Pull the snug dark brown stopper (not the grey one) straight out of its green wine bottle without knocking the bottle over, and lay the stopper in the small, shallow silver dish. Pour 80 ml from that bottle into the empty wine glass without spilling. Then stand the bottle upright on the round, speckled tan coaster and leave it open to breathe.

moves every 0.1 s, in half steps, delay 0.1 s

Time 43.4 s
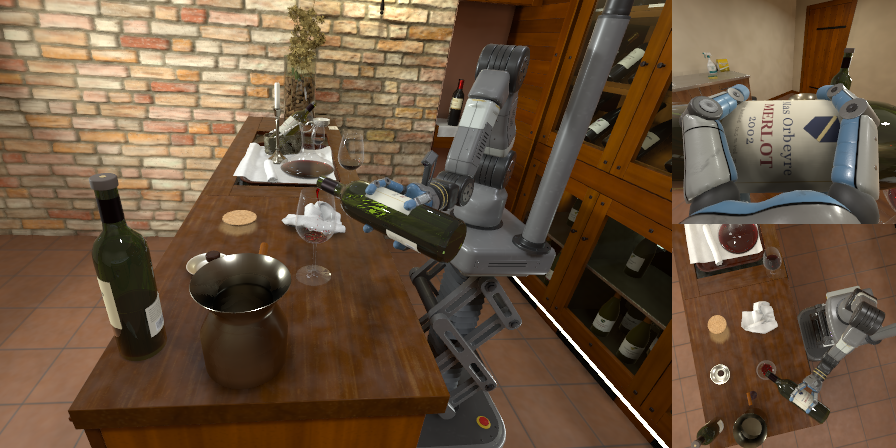C527 R528567383429500430450570551088t500445622i553500623m500547623r453500622e591509452

Rt499533497i464509496m489448476r552507478
Rt499533497i464509496m489448476r552507478
Rt499533497i464509496m489448476r552507478
Rt499533497i464509496m489448476r552507478
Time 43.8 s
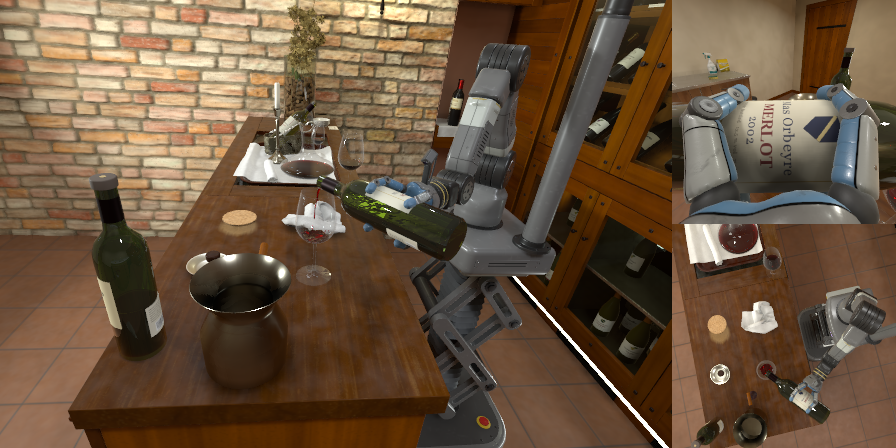C527 R528566383429500430450570551088t500445622i553500623m500547623r453500622e592509453

Rt499532498i464509496m489448477r552507478
Rt499532498i464510496m489448477r552507478
Rt499532498i464510496m489448476r552507478
Rt499532497i464510496m489448476r552507477
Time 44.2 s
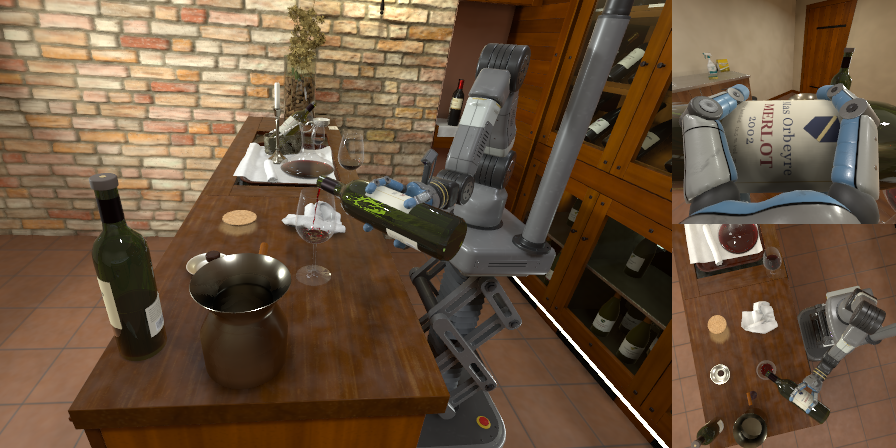C527 R528566383429500430450570551089t500445622i553500623m500547623r453500622e592509453

R503494504500500498500t499532497i464510496m489448476r552507477
Rt499532498i464510496m489449476r552507478
Rt499532498i464510496m489449476r552507478
Rt499532498i464510496m489449477r552508478
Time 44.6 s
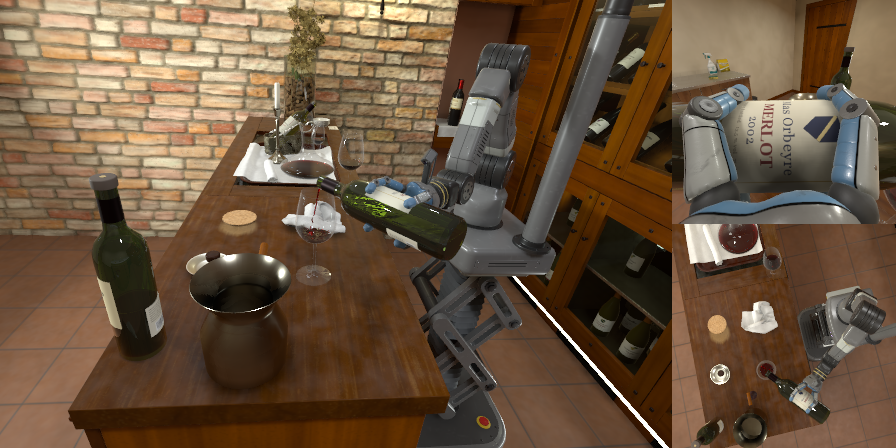C527 R528566383429500430451571551089t500445622i553500623m500547623r453500622e592508453

Rt499532498i464510496m489449477r552508478
Rt499532498i464510496m489449477r552508478
Rt499532498i464511496m489449477r552508478
Rt499532498i464511496m489449477r552508478
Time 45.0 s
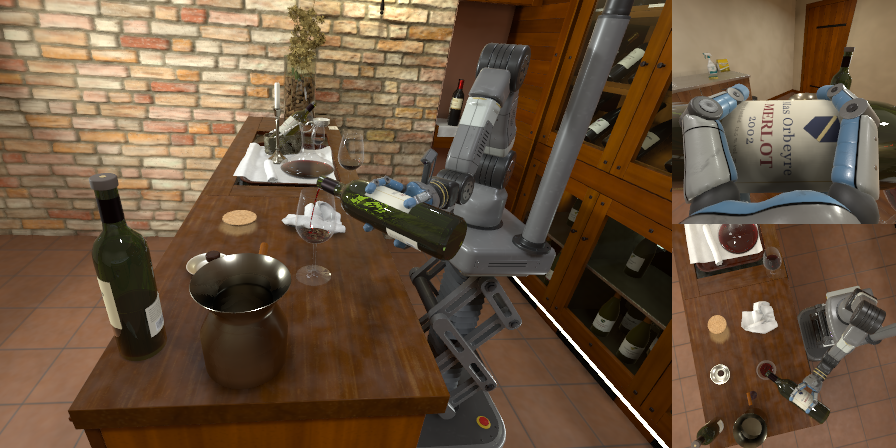C527 R528566383429500430451571551089t500445622i553500623m500546623r453500622e592508453

Rt499532498i464511496m489449477r552508478
Rt499532498i464511496m489449477r552508478
R503492504498500498500t499532498i464511496m489449477r552508478
Rt499532498i464511496m489449477r552508478
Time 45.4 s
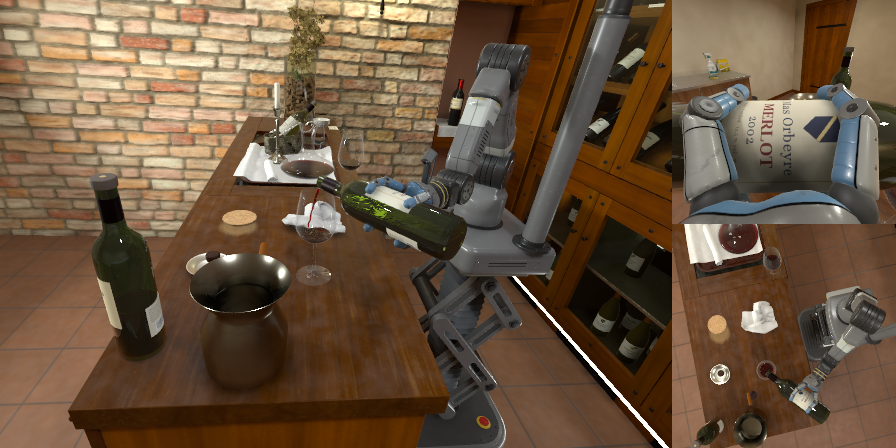C527 R528566383429500430451571551089t500445622i553500623m500546623r453500622e592508453

Rt499531498i464511496m489449477r552508478
Rt499531498i464511496m489449477r552508478
Rt499531498i464511496m489449477r552508478
Rt499531498i465511496m489449477r552508478
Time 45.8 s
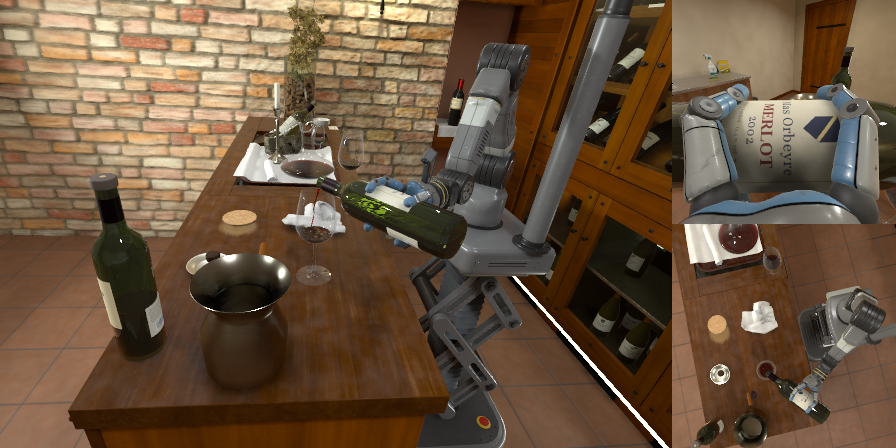C527 R528566384429500430451571550089t500445622i553500623m500546623r453500622e592508453

Rt499531498i465512496m489449477r552509478
Rt499531498i465512496m489449477r552509478
Rt499531498i465512496m489449477r552509478
Rt499531498i465512496m489449477r552509478
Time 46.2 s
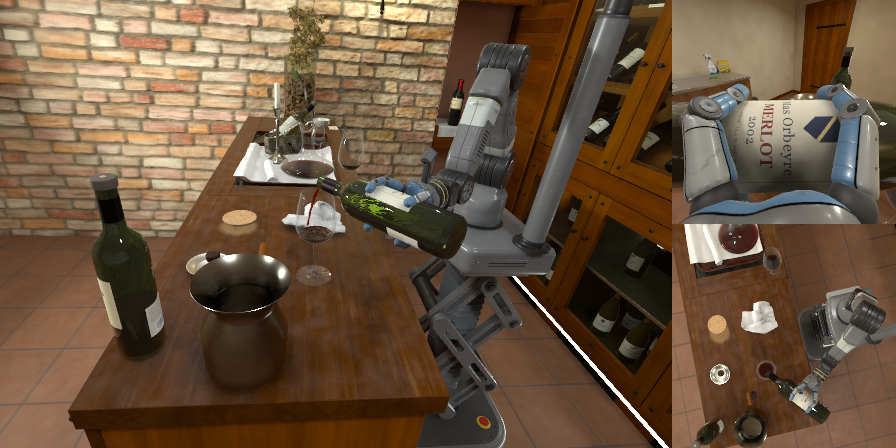C527 R528566384429500430451571550089t500445622i553500623m500546623r453500622e592508453

Rt499531498i465512496m489449477r552509478
Rt499531498i465512496m489449476r552509477
Rt499531498i465512496m489449476r552509477
Rt499531498i465512496m489449476r552509477
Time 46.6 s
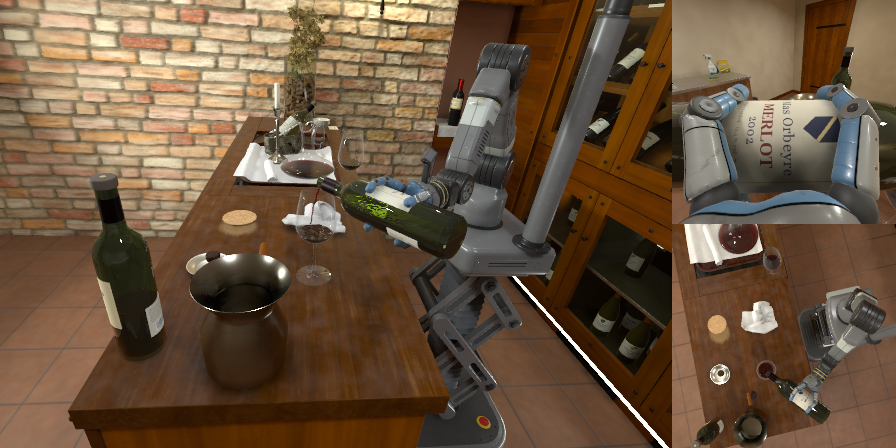C527 R528566384429500430451571550089t500445622i553500623m500546623r453500622e592508453

Rt499531498i465512496m489449476r552509477
Rt499531498i465512496m489449476r552509477
Rt499531498i465512496m489449476r552509477
Rt499531499i465512497m489449477r552510478
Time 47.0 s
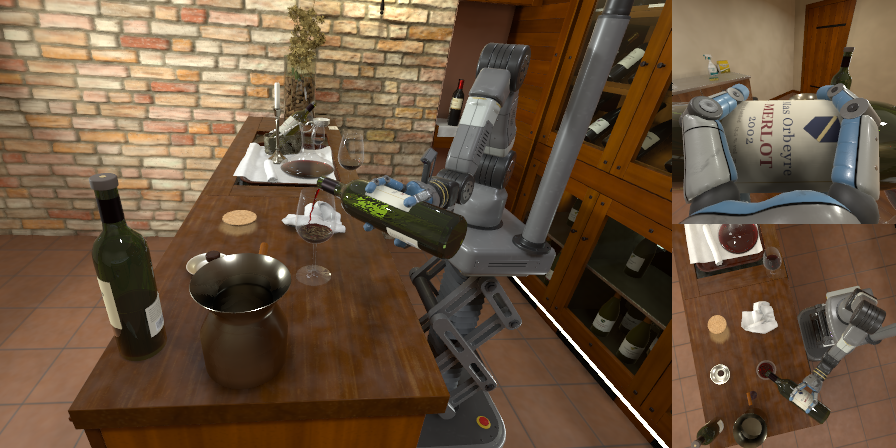C527 R528566384429500430451571550089t500445622i553500623m500546623r453500622e592508453

Rt499530499i465512497m489449477r552510478
Rt499531498i465512496m489449476r552510477
Rt499531498i465512496m489449476r552510477
Rt499531498i465511496m489449476r552510477
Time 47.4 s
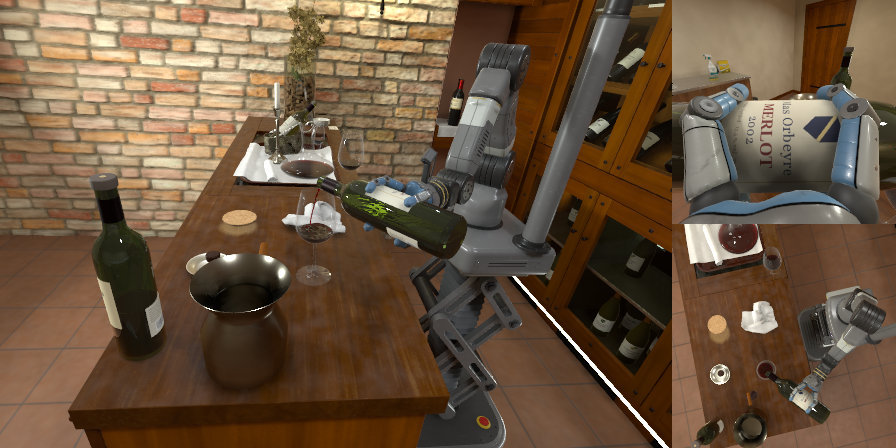C527 R528566384429500430451571550089t500444622i553500623m500546623r453500622e592508453

Rt499531498i465511496m489449476r552510477
Rt499531498i465511496m489449476r552510477
Rt499531499i465511497m489449477r552510478
Rt499531499i465511497m489449477r552510478
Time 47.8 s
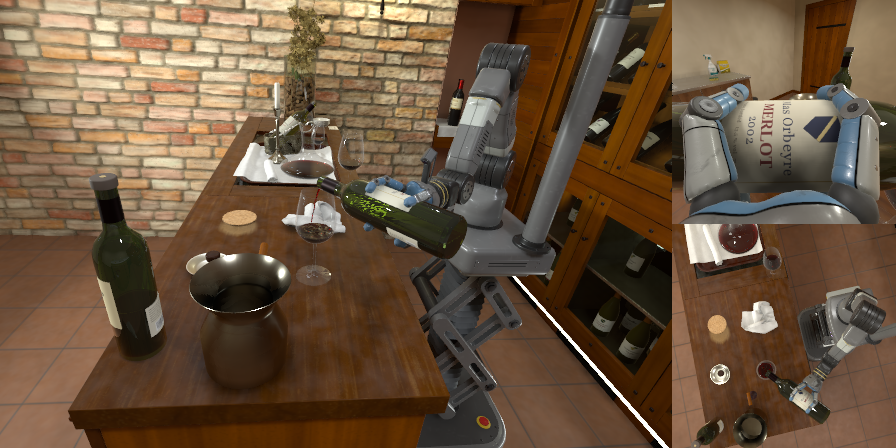C527 R528566384429500430451571550089t500444622i553500623m500546623r453500622e592508453

Rt499531498i465511496m489449476r552510477
Rt499531498i465511496m489449476r552510477
Rt499531498i465511496m489449476r552510477
Rt499531499i465511497m489449477r552511478
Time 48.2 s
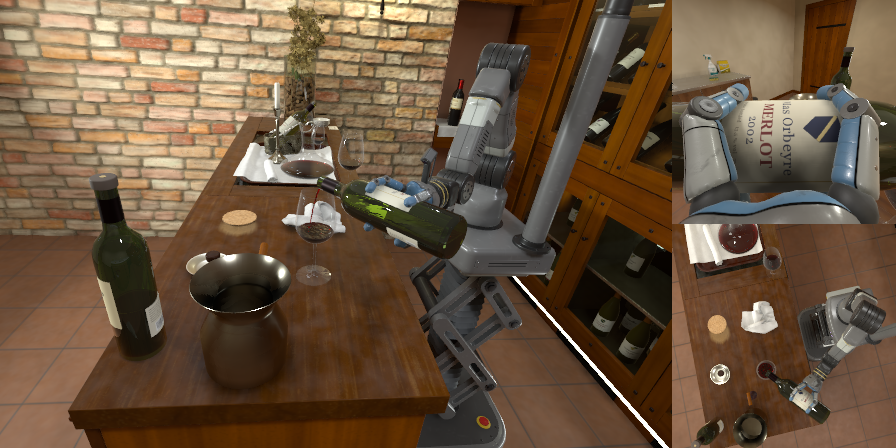C527 R528566384429500430451571550089t500444622i553500623m500546623r453500622e592508453

Rt499531499i465511497m489449477r552511478
Rt499531498i465511496m489449476r552511477
Rt499531498i465511496m489449476r552511477
Rt499531498i465511496m489449476r552511477
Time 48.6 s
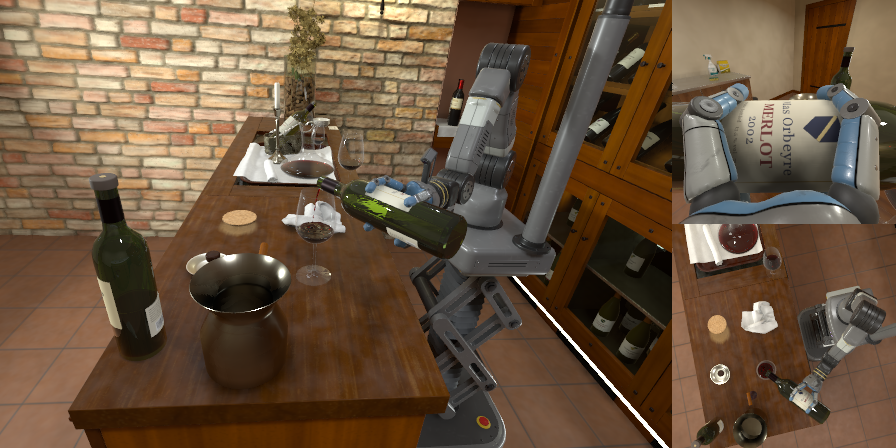C527 R528566384429500430451571550089t500444622i553500623m500546623r453500622e592508453

Rt499531499i465511497m489449477r552511478
Rt499531499i465511497m489449477r552511478
Rt499531498i465511496m489449476r552511477
Rt499531498i465511496m489449476r552511477
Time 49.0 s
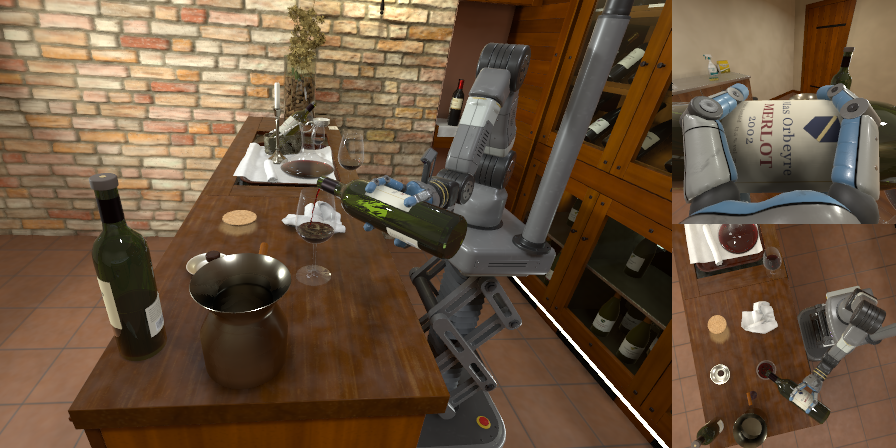C527 R528566384429500430451571550089t500444623i553500623m500546623r453500622e592508453

Rt499531498i465511496m489449476r552511477
R502494502t499531499i465511497m489449477r552511478
Rt499530499i465511497m489449477r552511478
Rt499531498i465511496m489449476r552511477
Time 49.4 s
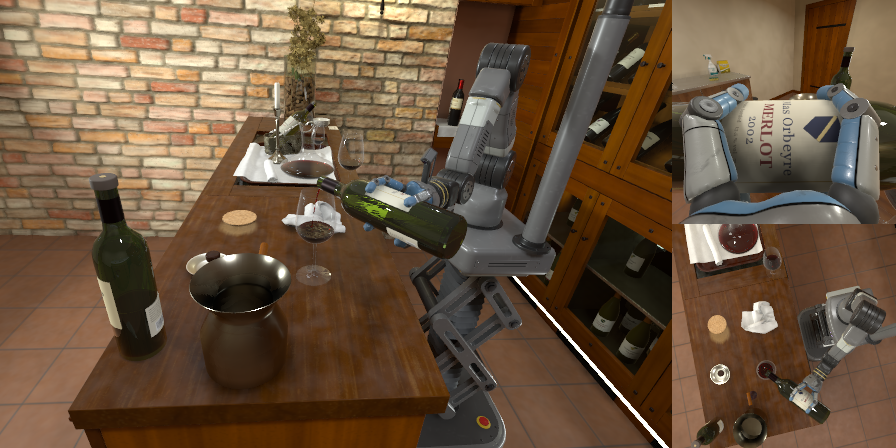C527 R528566383429500430451571550089t500444622i553500623m500546623r453500622e592508453

Rt499531498i465511496m489449476r552511477
Rt499531498i465511496m489449476r552511477
Rt499531499i465511497m489449477r552511478
R503496504t499530499i465511497m489449477r552511478
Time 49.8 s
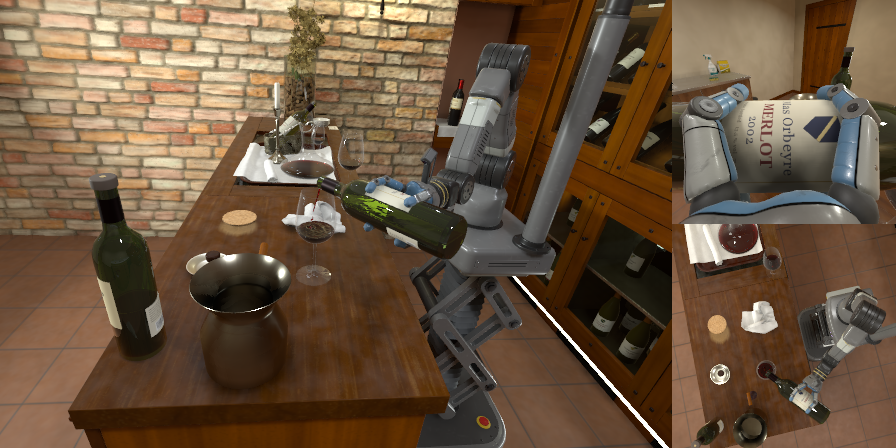C527 R528566383429500430451571550089t500444622i553500623m500546623r453500622e592508453

R503498504502500502500t499530498i465511496m489449476r552511477
R503506504507500507500t499531498i465511496m489449476r552511477
R503516504512500510500t499531499i465511497m489449477r552511478
R501526504516500514500t499530499i465511497m489449477r552511478
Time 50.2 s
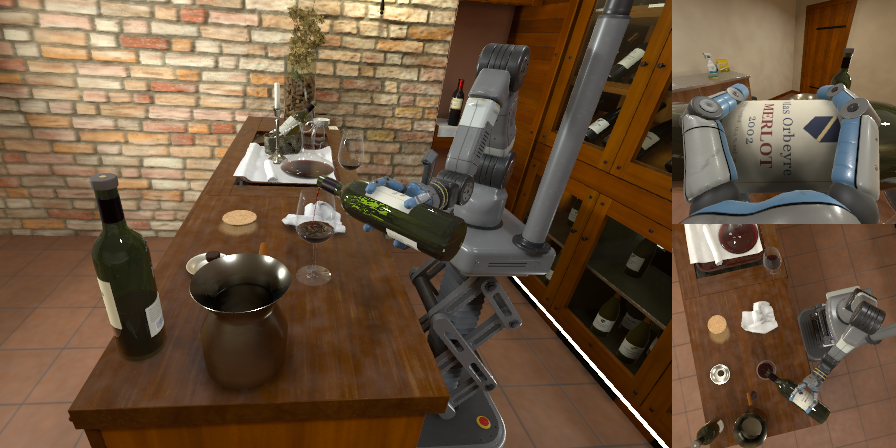C527 R528567383429500430449569552089t500444622i553500623m500546623r453500622e591509452

R499528506517500518500t499530498i465511496m489449476r552511477
R499518506512500512500t499531498i465511496m489449476r552511477
R501506504t499531499i465511497m489449477r552511478
Rt499530499i465511497m489449477r552511478
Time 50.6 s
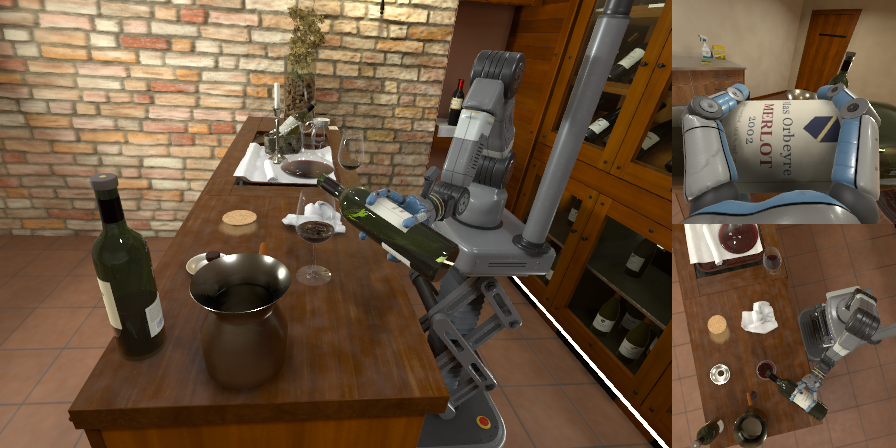C527 R527573384429500430442557559089t500444622i553500623m500546623r453500622e588512448

R505494503t499530499i465511497m489449477r552511478
Rt499531498i465511496m489449476r552511477
Rt499531498i465511496m489449476r552511477
Rt499531499i465511497m489449477r552511478
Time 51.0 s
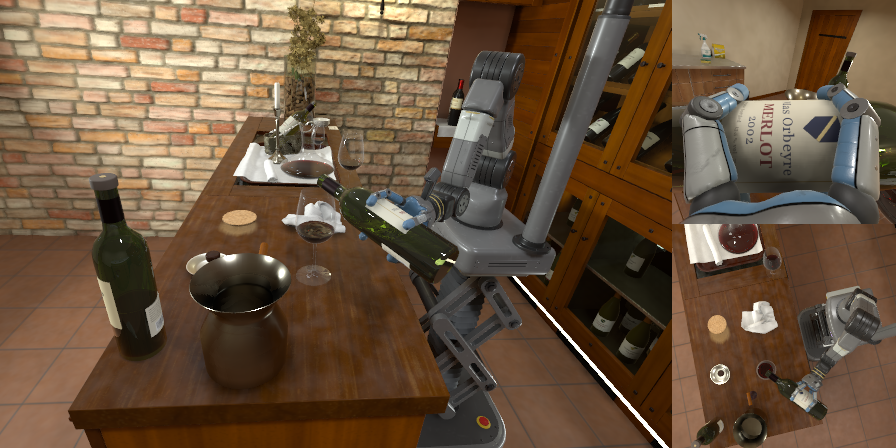C527 R528573384429500430442557559089t500444622i553500623m500546623r453500622e588512448

Rt499530499i465511497m489449477r552511478
Rt499530498i465512496m489449476r552511477
Rt499531498i465512496m489449476r552511477
Rt499531499i465512497m489449477r552511478
